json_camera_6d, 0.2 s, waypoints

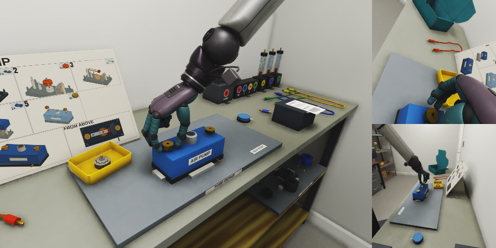R -40 44 515, -5 89 45, -93 11 -34, 31, tips 15 24 125, 24 70 126, 6 70 126, -10 40 66, -22 39 60. Camera 369, 5 -89 -45
{"arm": {"position": [-0.040, 0.044, 0.515], "rotation": [0.354, 0.437, -0.827, -0.934, 0.114, -0.340], "gripper": 0.031, "thumb": [0.015, 0.024, 0.125], "index": [0.024, 0.070, 0.126], "middle": [0.006, 0.070, 0.126], "ring": [-0.010, 0.040, 0.066], "little": [-0.022, 0.039, 0.060]}}

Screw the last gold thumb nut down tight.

{"arm": {"position": [-0.039, 0.042, 0.518], "rotation": [0.850, 0.272, -0.452, -0.525, 0.352, -0.775], "gripper": 0.031, "thumb": [0.015, 0.023, 0.125], "index": [0.024, 0.070, 0.126], "middle": [0.006, 0.070, 0.126], "ring": [-0.010, 0.040, 0.066], "little": [-0.021, 0.039, 0.059]}}
